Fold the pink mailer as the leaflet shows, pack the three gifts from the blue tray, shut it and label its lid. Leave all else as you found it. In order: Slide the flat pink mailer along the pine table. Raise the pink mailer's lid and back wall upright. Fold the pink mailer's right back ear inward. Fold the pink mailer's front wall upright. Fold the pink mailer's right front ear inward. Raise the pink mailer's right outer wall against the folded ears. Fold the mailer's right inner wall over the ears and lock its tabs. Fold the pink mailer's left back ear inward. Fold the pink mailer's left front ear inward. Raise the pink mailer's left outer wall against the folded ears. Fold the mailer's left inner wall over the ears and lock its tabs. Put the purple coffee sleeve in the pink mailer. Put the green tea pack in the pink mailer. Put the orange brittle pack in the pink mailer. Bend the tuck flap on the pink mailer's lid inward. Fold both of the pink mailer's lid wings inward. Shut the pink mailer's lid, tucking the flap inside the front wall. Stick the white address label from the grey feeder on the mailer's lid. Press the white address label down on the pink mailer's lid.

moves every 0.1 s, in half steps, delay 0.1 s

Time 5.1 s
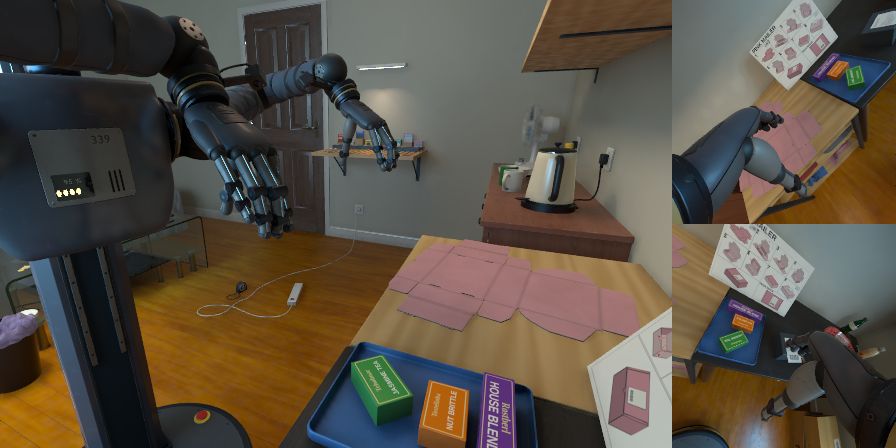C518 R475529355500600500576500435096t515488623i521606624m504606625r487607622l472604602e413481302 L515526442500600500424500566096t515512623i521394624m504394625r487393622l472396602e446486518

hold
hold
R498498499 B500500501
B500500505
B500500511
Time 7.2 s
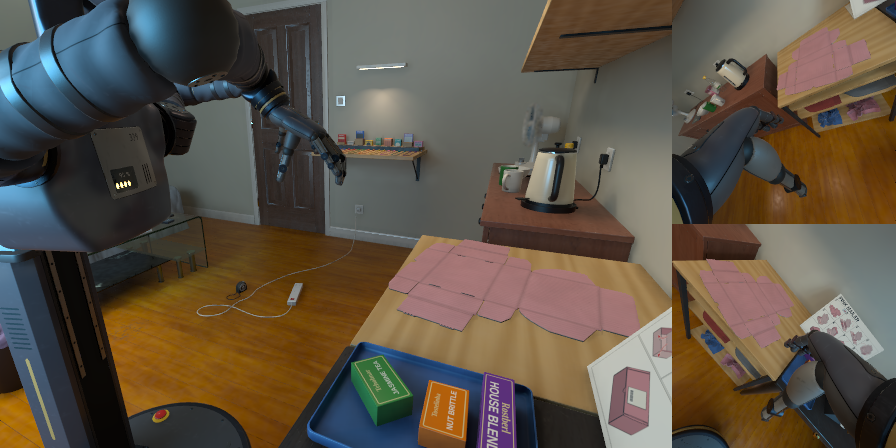C518 R487529423500600500600500492096t515488623i521606624m504606625r487607622l472604602e467481341 L468526518500600500400500508096t515512623i521394624m504394625r487393622l472396602e370487537

B499500586
B499500586
B498500586
B498500586
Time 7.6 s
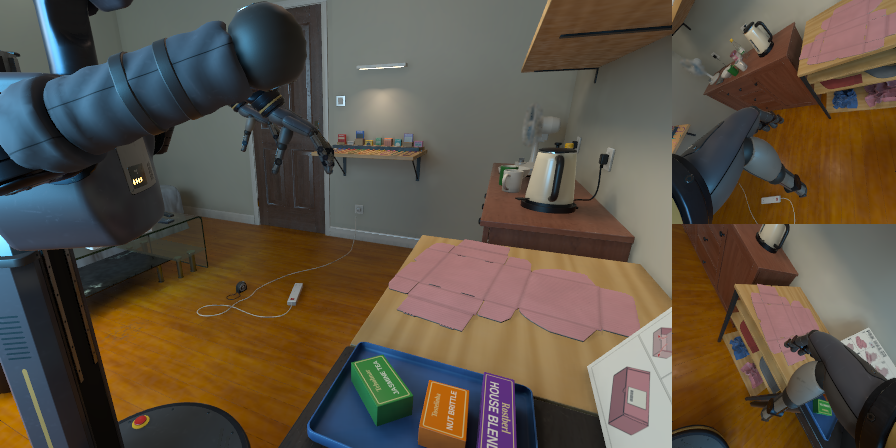C518 R480529450500600500598500518096t515488623i521606624m504606625r487607622l472604602e481481366 L437526537500600500402500482096t515512623i521394624m504394625r487393622l472396602e338487531

B499500584
B499500582
L501500498 B499500580
B499500577
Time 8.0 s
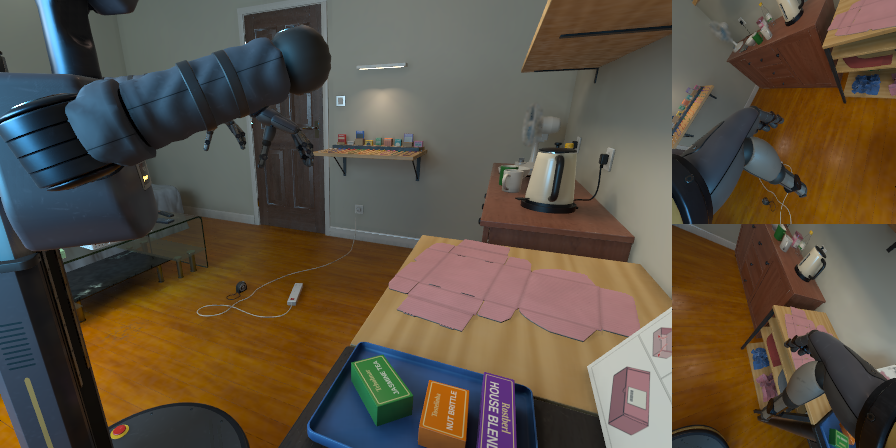C518 R466529474500600500591500541096t515488623i521606624m504606625r487607622l472604602e488481393 L403526548500600500409500459096t515512623i521394624m504394625r487393622l472396602e308487517

B499500573
B499500569
B499500564
L503500499 B499500560
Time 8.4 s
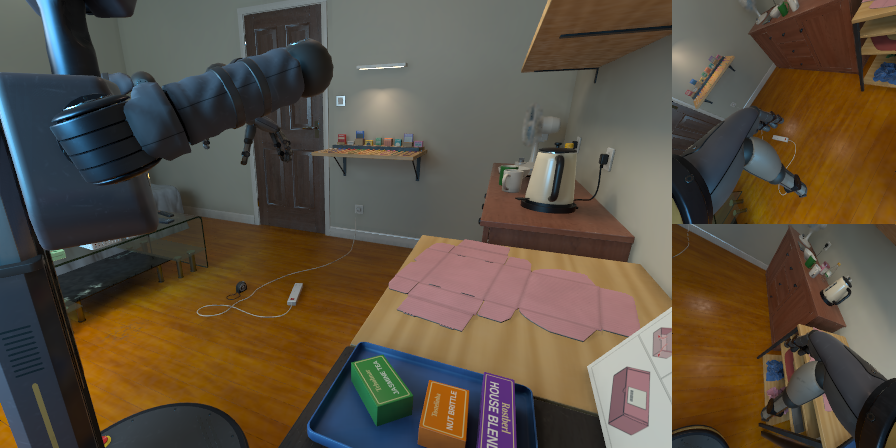C518 R450529492500600500580500560096t515488623i521606624m504606625r487607622l472604602e488481417 L372526550500600500420500440096t515512623i521394624m504394625r487393622l472396602e286487499

B499500555
B499500549
B499500543
B500500537
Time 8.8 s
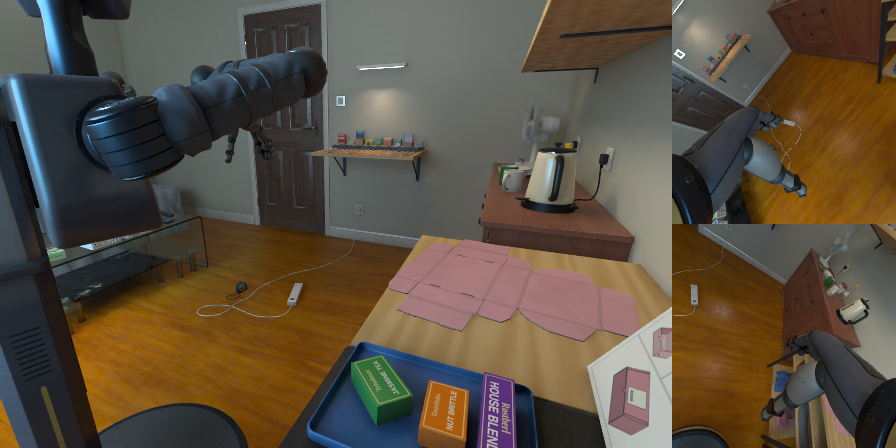C518 R436529502500600500570500572096t515488623i521606624m504606625r487607622l472604602e485481436 L350526547500600500430500428096t515512623i521394624m504394625r487393622l472396602e272487483

L503498499 B500500531
R503500499 B500500524
B499500518
L503500499 B500500511
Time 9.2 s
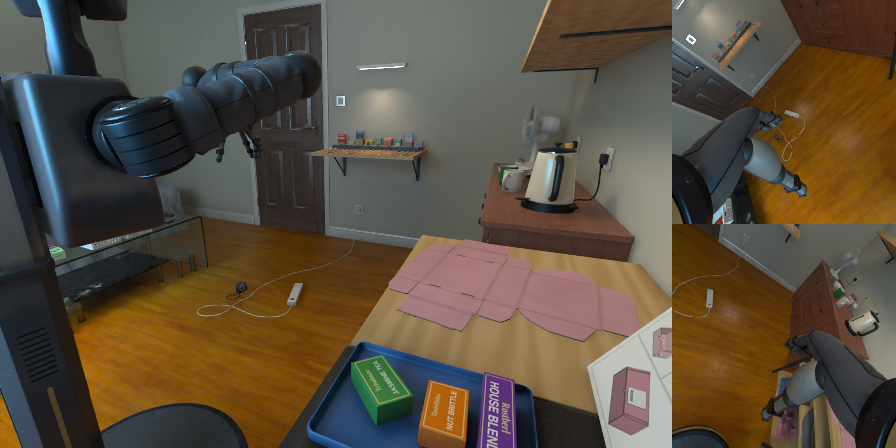C518 R427529507500600500563500578096t515488623i521606624m504606625r487607622l472604602e482481446 L339526544500600500437500422096t515512623i521394624m504394625r487393622l472396602e265486472

R501500498
B504500501
B512500500
B522500499
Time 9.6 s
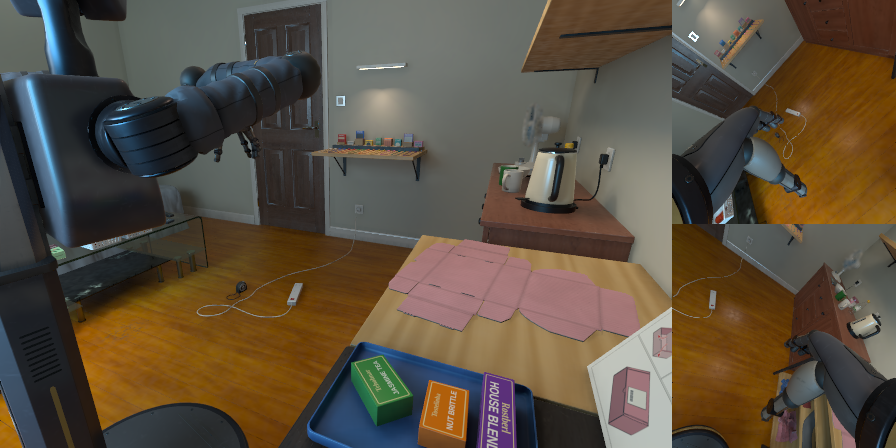C518 R426529508500600500562500579096t515488623i521606624m504606625r487607622l472604602e482481448 L337526544500600500438500421096t515512623i521394624m504394625r487393622l472396602e264486471

B531500499
B539500499
B546500499
B553500498
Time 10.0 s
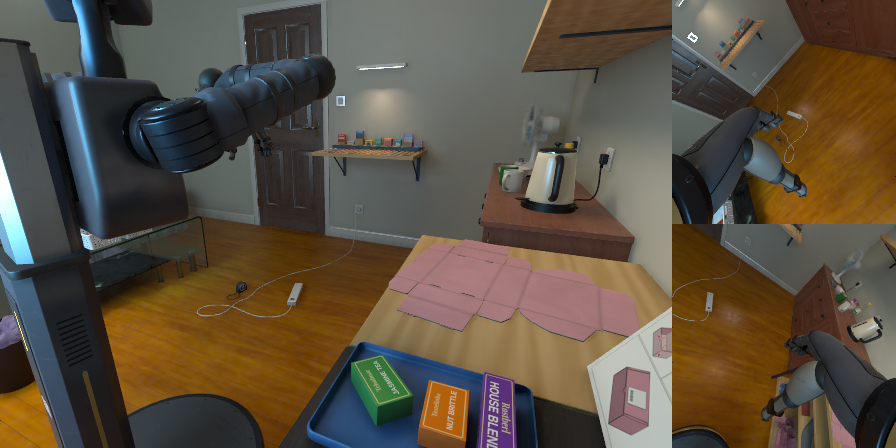C518 R435529519500600500562500579096t515488623i521606624m504606625r487607622l472604602e489481458 L346526556500600500438500421096t515512623i521394624m504394625r487393622l472396602e272486480

B558500499
B563500499
B567500499
B570500499
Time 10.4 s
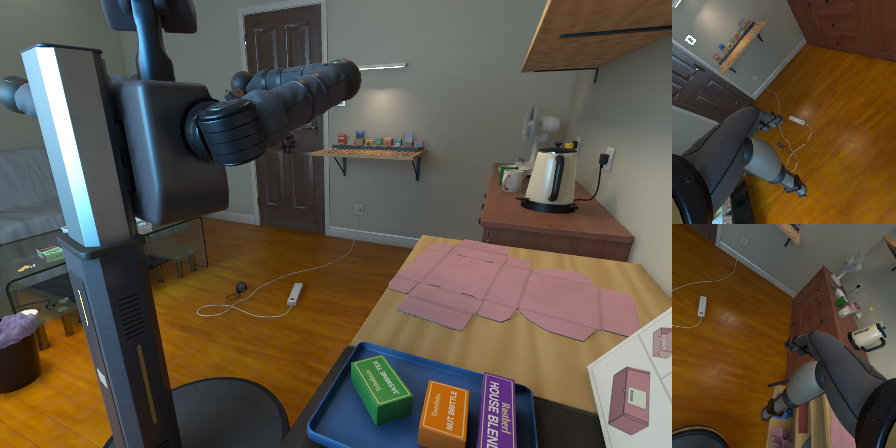C518 R452529539500600500562500578096t515488623i521606624m504606625r487607622l472604602e505481477 L362526576500600500438500422096t515512623i521394624m504394625r487393622l472396602e287486500

B571500499
B571500499
B570500499
B567500499
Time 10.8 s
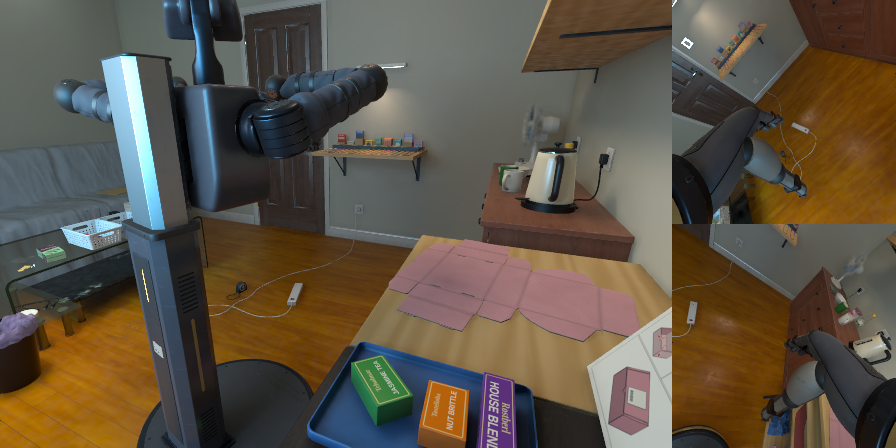C518 R471529563500600500562500578096t515488623i521606624m504606625r487607622l472604602e523481500 L382526600500600500438500422096t515512623i521394624m504394625r487393622l472396602e306486524

B564500499
B560500499
B554500500
B547500500
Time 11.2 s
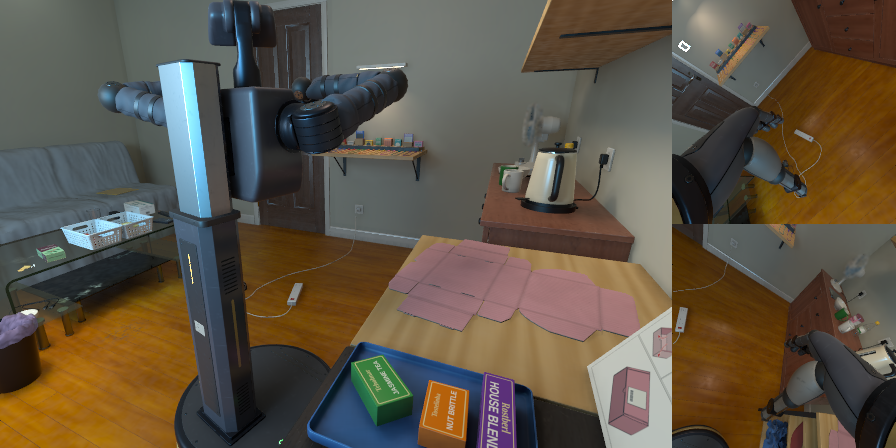C518 R488529584500600500563500578096t515488623i521606624m504606625r487607622l472604602e541481522 L399526621500600500437500422096t515512623i521394624m504394625r487393622l472396602e324486546

B540500500
B533500499
B524500499
B515500500
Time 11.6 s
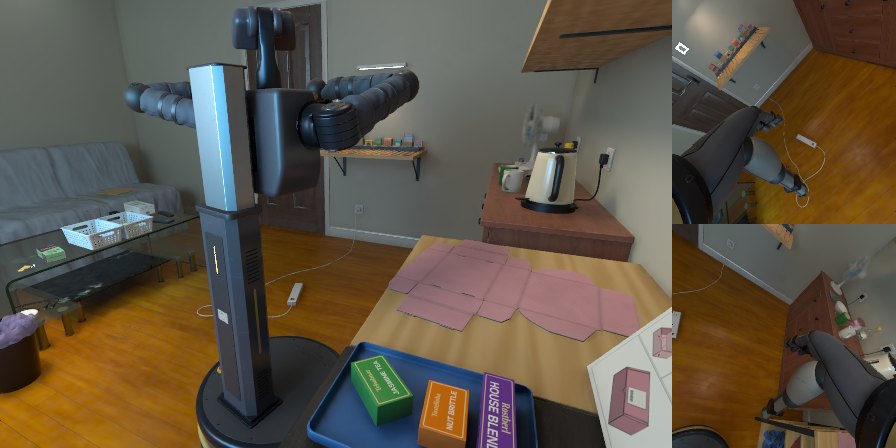C518 R498529597500600500563500578096t515488623i521606624m504606625r487607622l472604602e552481535 L410526634500600500437500422096t515512623i521394624m504394625r487393622l472396602e335486560

B506500500
B501500497
B499500490
B499500481
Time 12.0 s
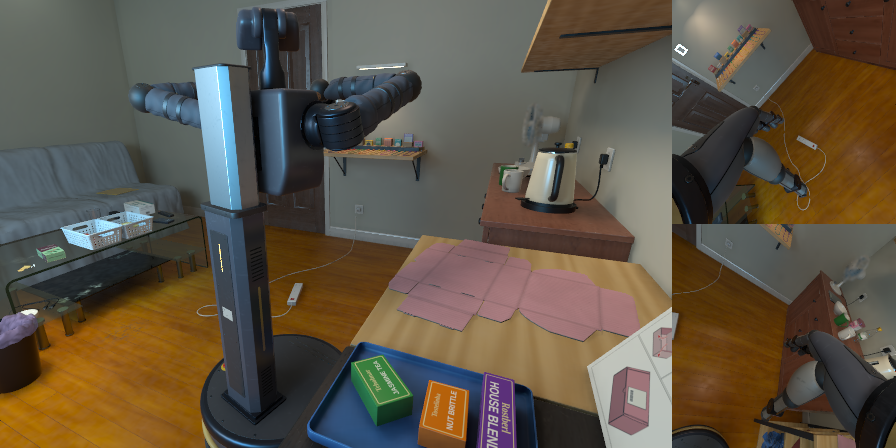C518 R500529598500600500563500578096t515488623i521606624m504606625r487607622l472604602e555481538 L412526636500600500437500422096t515512623i521394624m504394625r487393622l472396602e338486563

B499500472
R504500500 B499500465
L503498499 B499500458
B498500451
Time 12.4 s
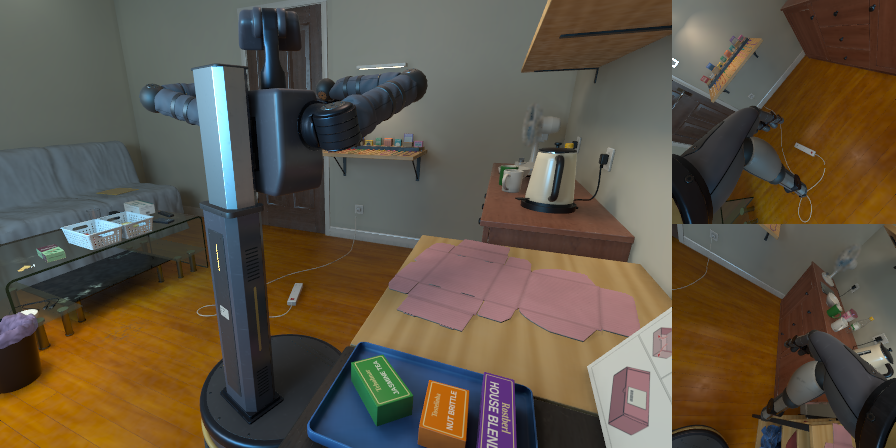C518 R509529593500600500570500572096t515488623i521606624m504606625r487607622l472604602e557481530 L424526638500600500430500428096t515512623i521394624m504394625r487393622l472396602e342486571

R501500498 B498500445
B498500439
L503500499 B498500434
R501500498 B497500429
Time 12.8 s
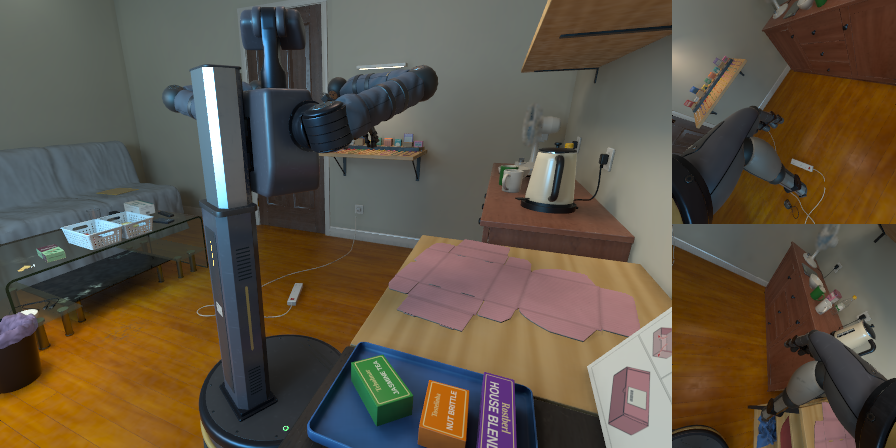C518 R523529581500600500581500559096t515488623i521606624m504606625r487607622l472604602e560481511 L447526640500600500419500441096t515512623i521394624m504394625r487393622l472396602e355486587

B497500425
B497500421
B497500418
R501500498 B497500416
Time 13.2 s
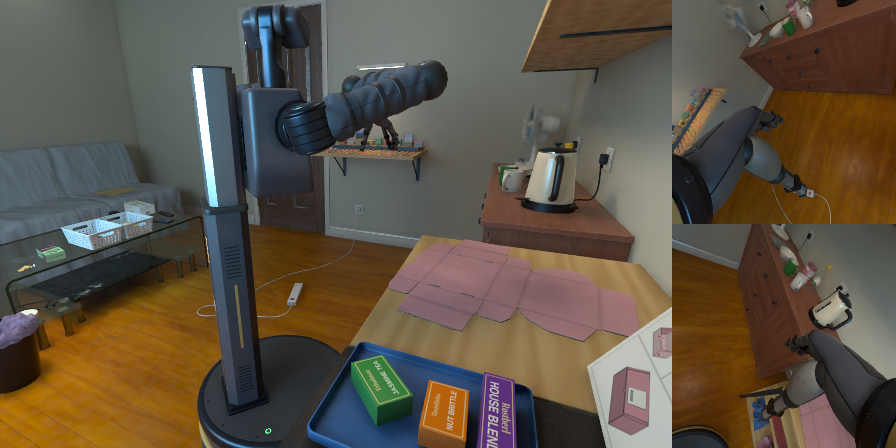C518 R538529561500600500592500539096t515488623i521606624m504606625r487607622l472604602e559481485 L478526636500600500408500461096t515512623i521394624m504394625r487393622l472396602e375486605

B497500415
L501500498 B497500415
B497500415
B497500417
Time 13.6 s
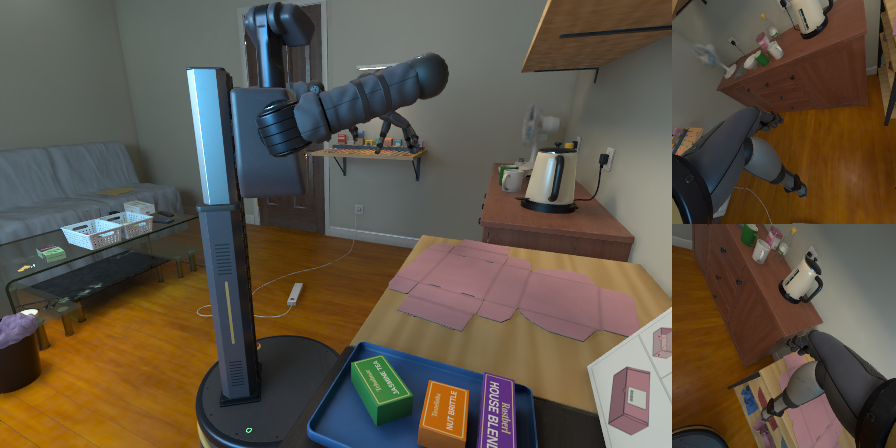C518 R550529535500600500599500515096t515488623i521606624m504606625r487607622l472604602e551481458 L510526623500600500401500485096t515512623i521394624m504394625r487393622l472396602e403486619

R500500500 B497500418
B498500421
B498500424
B497500429
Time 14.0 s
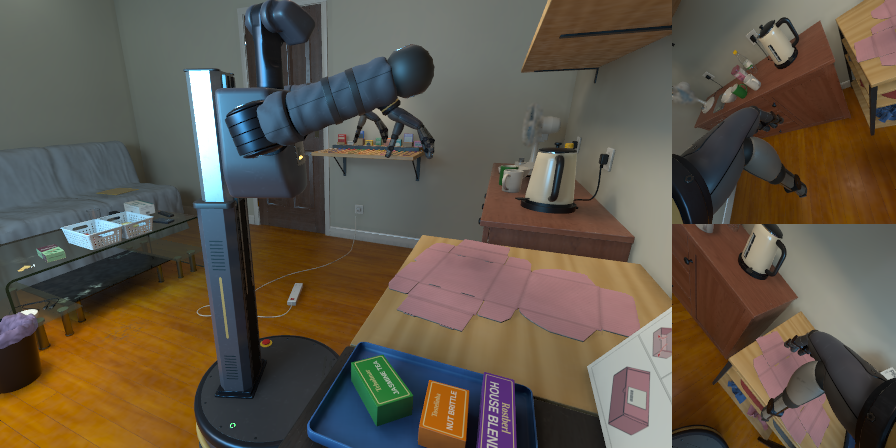C518 R554529510500600500600500491096t515488623i521606624m504606625r487607622l472604602e536481433 L537526604500600500400500509096t515512623i521394624m504394625r487393622l472396602e432486626

L499500502 B497500433
B498500439
B498500445
L500500500 B498500451
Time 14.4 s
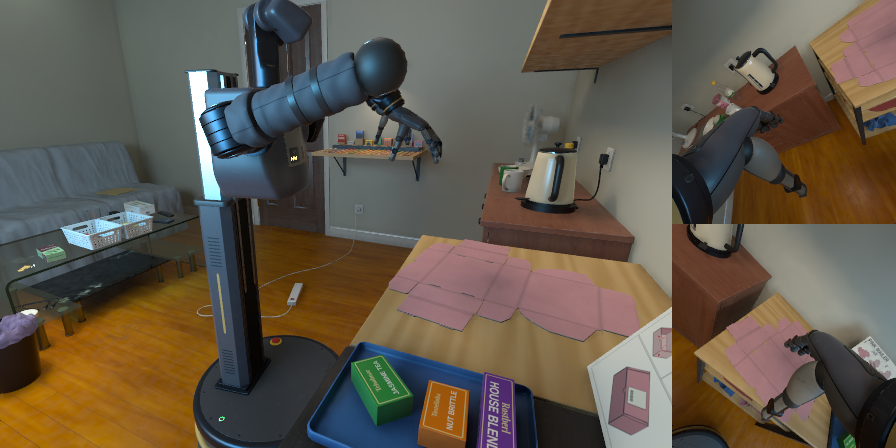C518 R553529488500600500596500472096t515488623i521606624m504606625r487607622l472604602e520481416 L554526585500600500404500528096t515512623i521394624m504394625r487393622l472396602e457486626

B499500458
R499500502 B499500465
L499500502 B499500473
R501500503 B499500480
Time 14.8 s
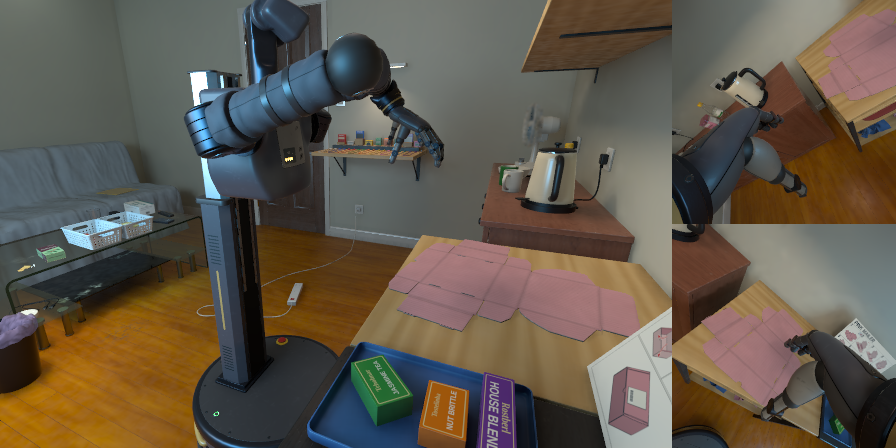C518 R551529475500600500592500460096t515488623i521606624m504606625r487607622l472604602e509481407 L564526571500600500408500540096t515512623i521394624m504394625r487393622l472396602e473486623

B499500489
L499498502
hold
L499500502
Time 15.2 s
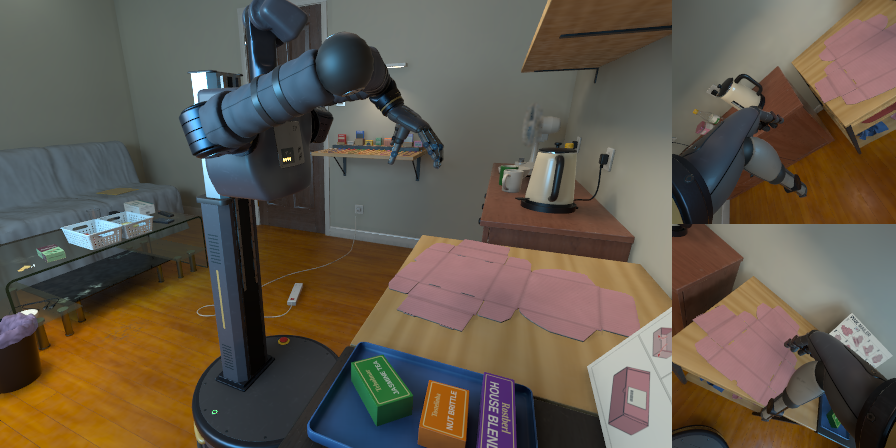C518 R550529473500600500591500458096t515488623i521606624m504606625r487607622l472604602e505481405 L565526568500600500409500542096t515512623i521394624m504394625r487393622l472396602e477486622

hold
hold
hold
R499500502502500501500
R496504507507500504500
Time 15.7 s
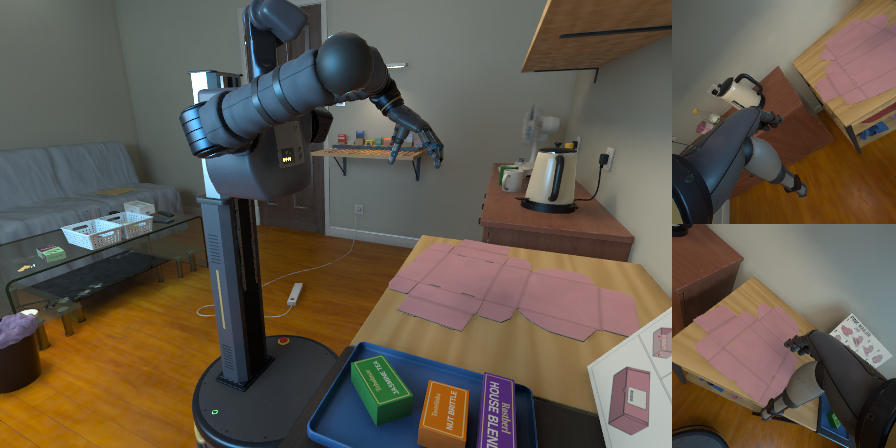C518 R550529473500600500591500458096t515488623i521606624m504606625r487607622l472604602e505481405 L565526568500600500409500542096t515512623i521394624m504394625r487393622l472396602e477486622

R489512515515502506500
R482518524525502512500e500518488
R476520535536504518500e498522483
R468518544545506523500e498532478
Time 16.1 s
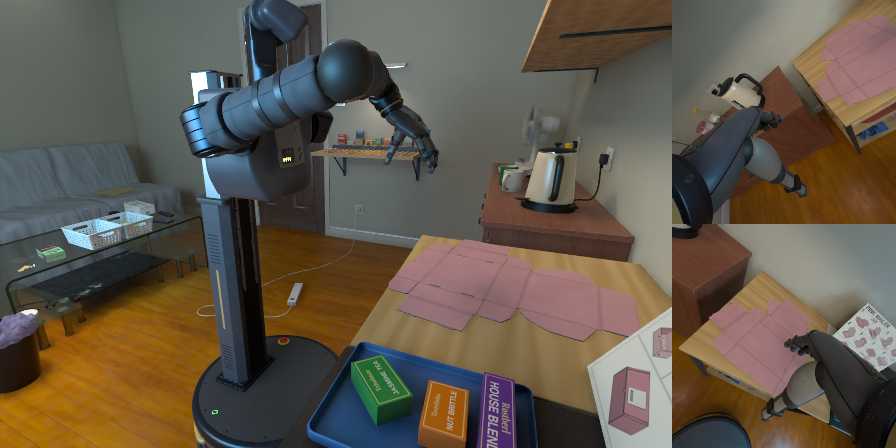C518 R547532478493599514590512458096t515488623i521606624m504606625r487607622l472604602e505484404 L565526568500600500409500542096t515512623i521394624m504394625r487393622l472396602e477487622

R461514554553508528500e497540473
R454506561564512533500e495548472
R449494566572518540500e493558468
R447474566577522547500e488566464
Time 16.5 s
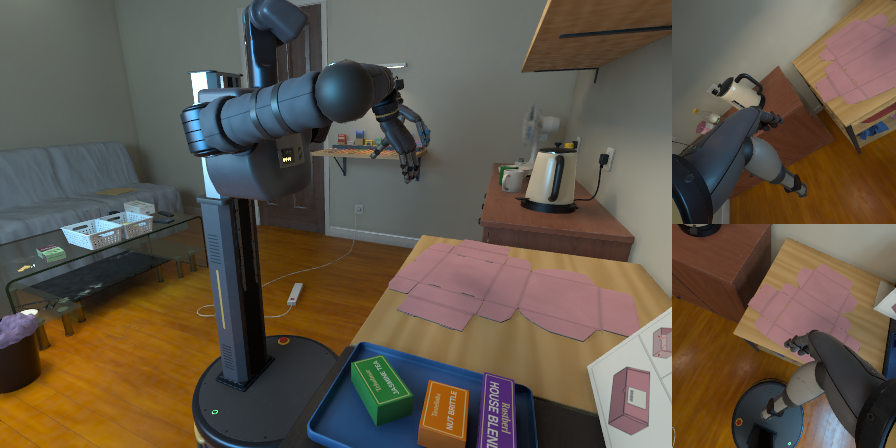C518 R537534491475581553580548464096t515488623i521606624m504606625r487607622l472604602e504492399 L565526569500600500409500542096t515512623i521394624m504394625r487393622l472396602e477486622

R450452564583528556500e484570463
R458430554587532565500e479576463
R470410538591536574500e471582461
R489394515593538584500e467584465
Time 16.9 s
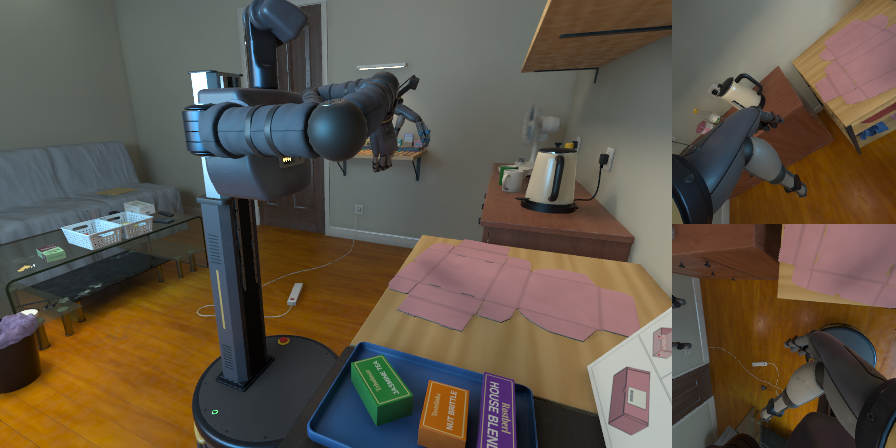C518 R527520506469521593543590494096t515488623i521606624m504606625r487607622l472604602e502506392 L565526568500600500409500542096t515512623i521394624m504394625r487393622l472396602e477486622

R512384486595540592500e458590465
R534384455596540599500e451590468
R557396422596538607500e442588468
R577418392596536611500e436584471
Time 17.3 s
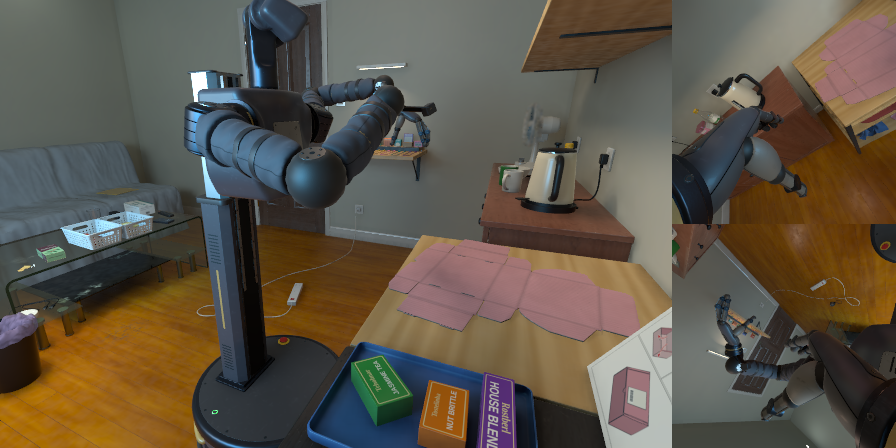C518 R533493501510448584485583554096t515488623i521606624m504606625r487607622l472604602e493523384 L565526568500600500409500542096t515512623i521394624m504394625r487393622l472396602e477486622

R589446366594534610500e430580474
R590478347593534605500e426572477
R583508336589536595500e422562479
R570538333581536589500
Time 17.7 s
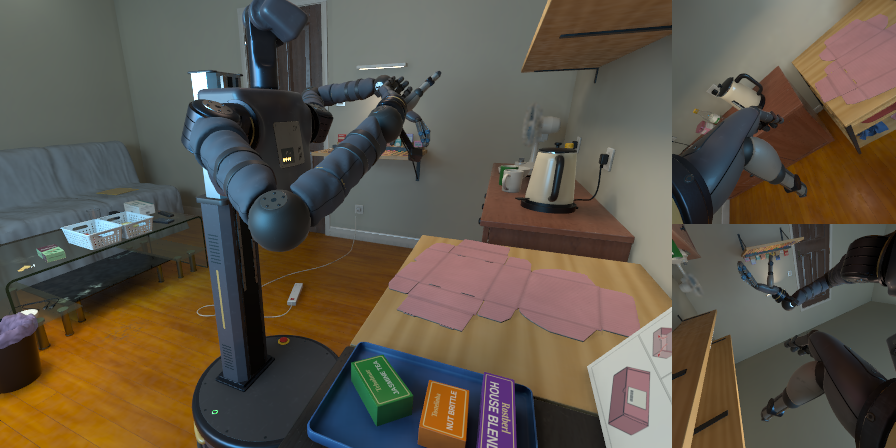C518 R554483470575442531466506594096t515488623i521606624m504606625r487607622l472604602e479539378 L565526568500600500409500542096t515512623i521394624m504394625r487393622l472396602e477486622

R553564340574536585500
R536588350566536583500e423532482
R515606366558534581500e424524485
R494620384552530579500e424518488
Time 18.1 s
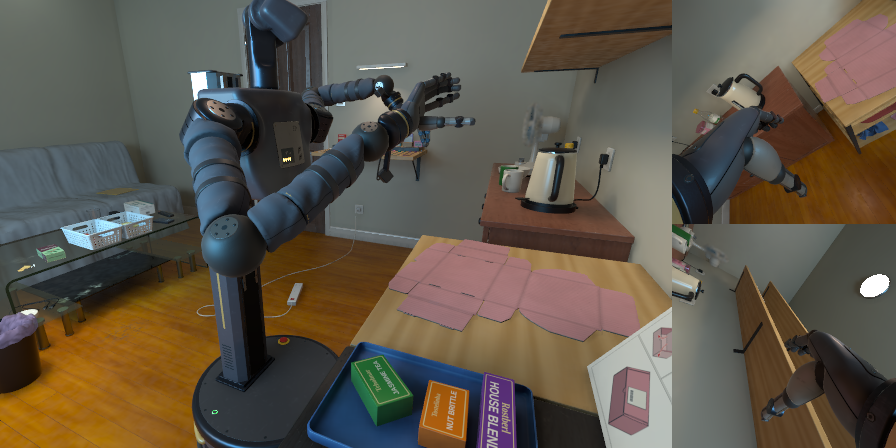C518 R565500435599495490506448585096t515488623i521606624m504606625r487607622l472604602e462547373 L565526568500600500409500542096t515512623i521394624m504394625r487393622l472396602e477487622

R475628406548528577500e428514489
R460632427542524576500e436512492
R448630446535520572500e443510496
R441624462533516569500e448510498
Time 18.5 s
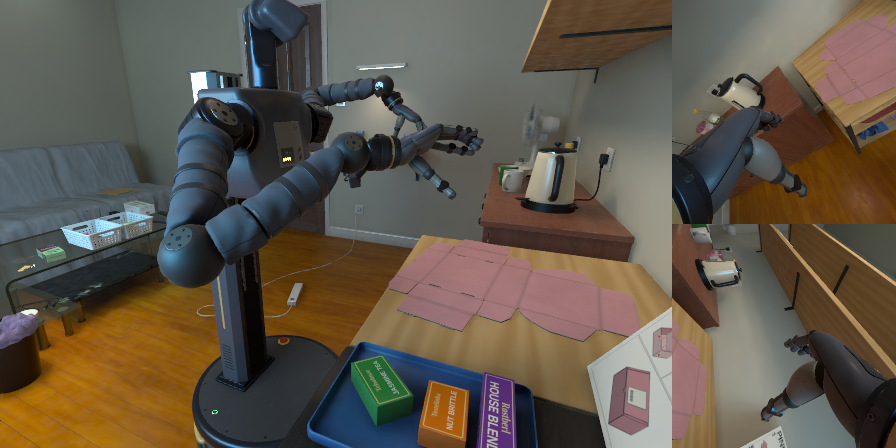C518 R559530416582554481553441560096t515488623i521606624m504606625r487607622l472604602e447550371 L565526568500600500409500542096t515512623i521394624m504394625r487393622l472396602e477486622

R435614477531512563500e455510502
R431602489527508559500e461510504
R430590498524506555500e466508504
R433576501521504548500e472506505
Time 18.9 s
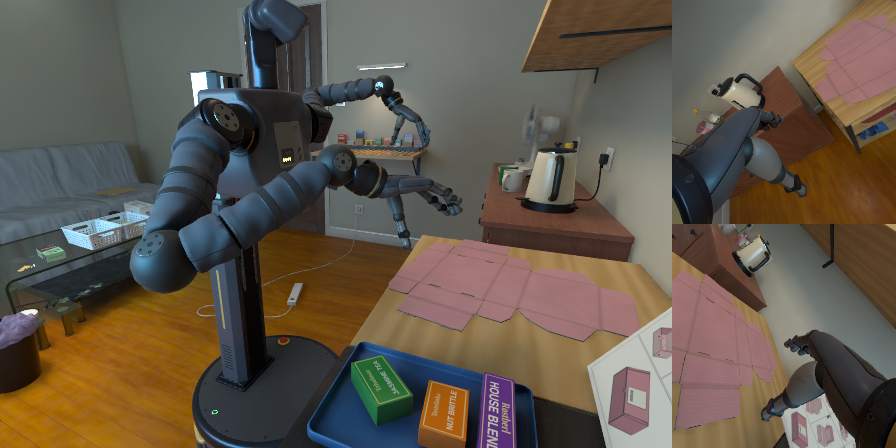C518 R543555412548587491581461544096t515488623i521606624m504606625r487607622l472604602e437552371 L565526568500600500409500542096t515512623i521394624m504394625r487393622l472396602e477487622

R438560504518502542500e476506505
R446546506515500534500e481506505
R457534508512500527500e485504503
R468524505507500520500e489502503
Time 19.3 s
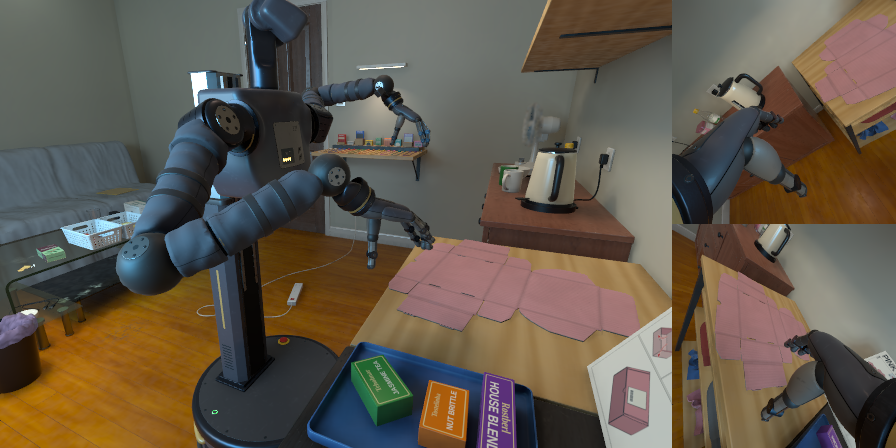C518 R530568413521598502590480539096t515488623i521606624m504606625r487607622l472604602e431553372 L565526568500600500409500542096t515512623i521394624m504394625r487393622l472396602e477487622

R480514503505500512500
hold
R498502499501500503500
R500500500
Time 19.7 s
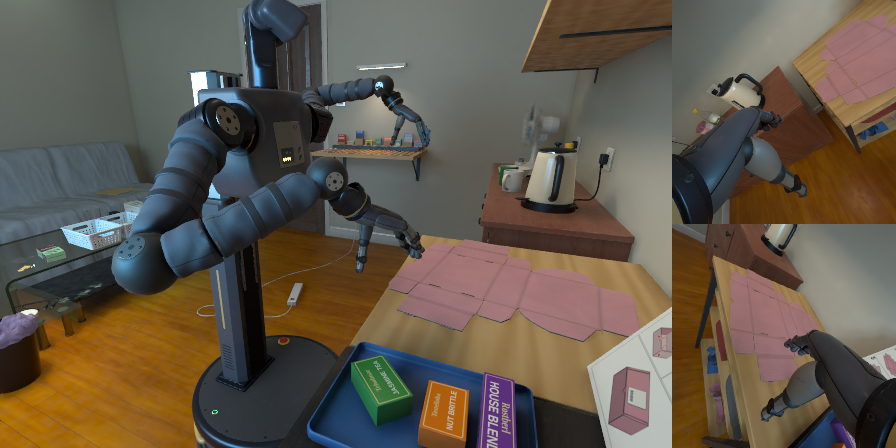C518 R526570414513599505591486539096t515488623i521606624m504606625r487607622l472604602e429554372 L565526568500600500409500542096t515512623i521394624m504394625r487393622l472396602e477486622

hold
hold
hold
L505500498503504499500
L514498496504508500500
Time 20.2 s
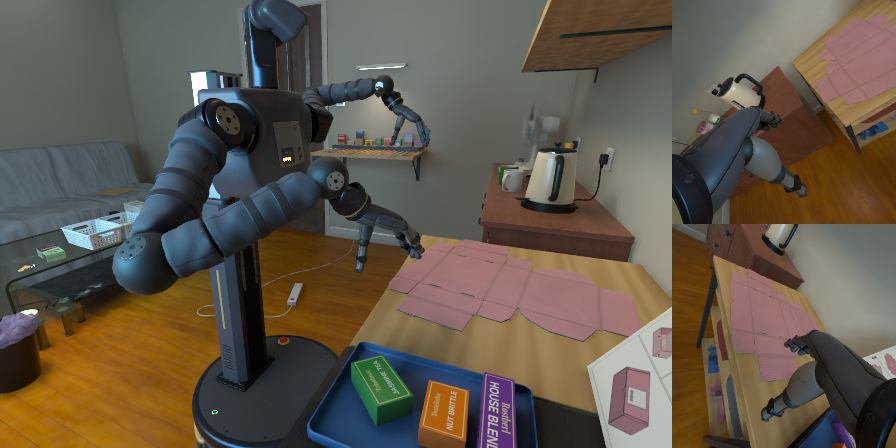C518 R526570414513599505591486539096t515488623i521606624m504606625r487607622l472604602e429554372 L565526568500600500409500542096t515512623i521394624m504394625r487393622l472396602e477486622

L524498490505514498500
L533498486508518498500
L539500483511524497500
L545502477511528497500
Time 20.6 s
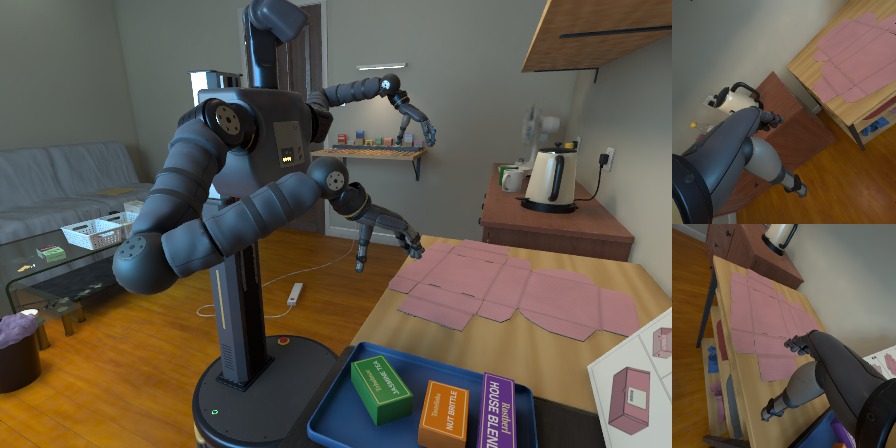C518 R526570414513599505591486539096t515488623i521606624m504606625r487607622l472604602e429554372 L571526567501600506415498552096t515512623i521394624m504394625r487393622l472396602e484487623

L551504471509532496500
L557508468509536496500
L560512463509538496500
L558518457506538497500
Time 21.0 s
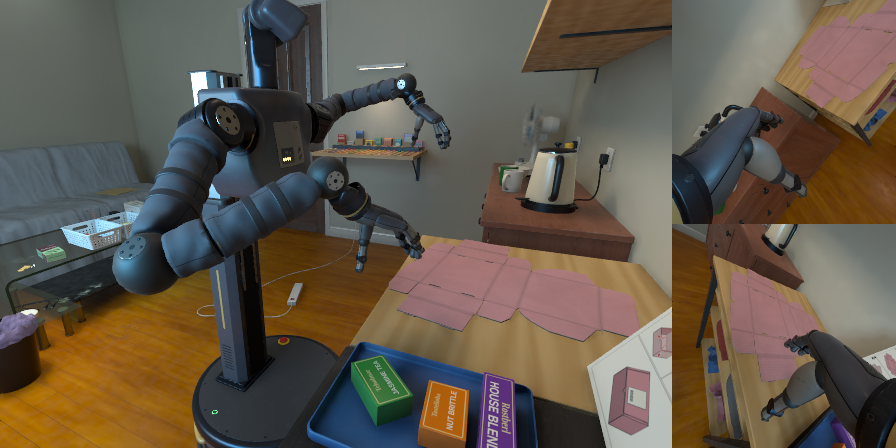C518 R526570414513599505591486539096t515488623i521606624m504606625r487607622l472604602e429554372 L582527561506599512430495572096t515512623i521394624m504394625r487393622l472396602e501493622

L559526453504540497500
L555534451501540498500
Re500502500 L552542449500538500500e581570458
L547550448497536501500e573580451
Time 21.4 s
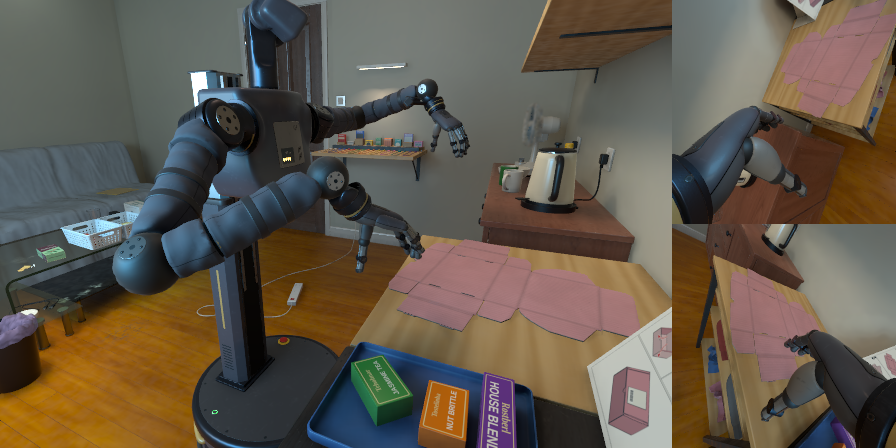C518 R526570414513599505591486539096t515488623i521606624m504606625r487607622l472604602e429554372 L595533551511599512454495589096t515512623i521394624m504394625r487393622l472396602e520505616

L540560449494536503500e564586447
L534564452491534504500e551584446
L524568454488532505500e540582445
L516570454487528507500e529580445
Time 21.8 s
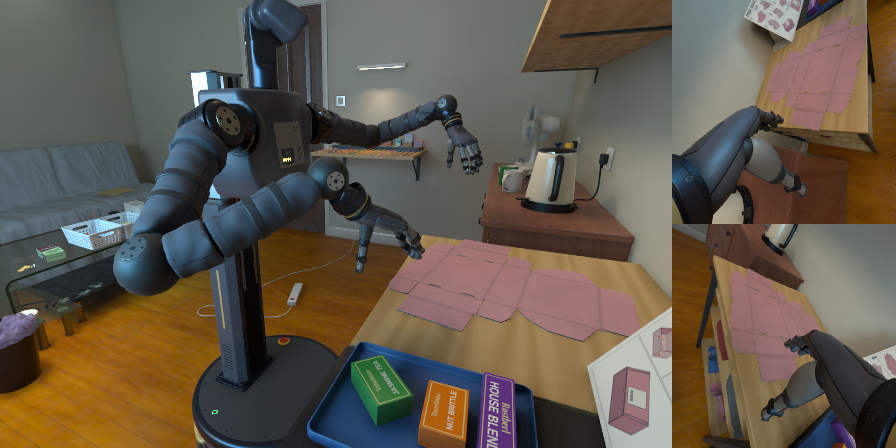C518 R526570414513599505591486539096t515488623i521606624m504606625r487607622l472604602e429554372 L603546540510599503479499598096t515512623i521394624m504394625r487393622l472396602e535523605

L510570457487524507500e521574445
L503568463489522508500e512568450
L498564467489520508500e507560456
L493556471490516506500e503550463
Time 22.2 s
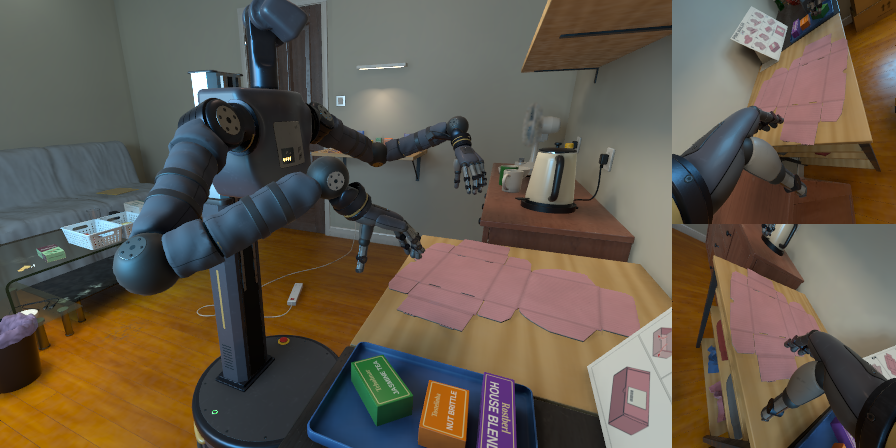C518 R526570414513599505591486539096t515488623i521606624m504606625r487607622l472604602e429554372 L605561531504600493497507600096t515512623i521394624m504394625r487393622l472396602e540539593

L493544476491512504500e499540469
L494532483494508503500e499528477
L496520491496504503500e499516486
L497508496499502502500
